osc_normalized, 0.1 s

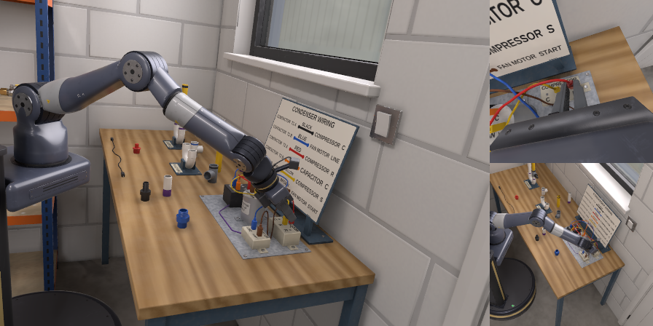R 170 -746 89, 44 -47 -76, -73 -69 1, 11. Base. Camera -786 -927 517, 90 31 -30, 36 -93 12

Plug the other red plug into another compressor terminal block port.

[0.000, 0.003, -0.024, 0.000, 0.000, 0.000, 1.00, 0.000, 0.000, 0.000]
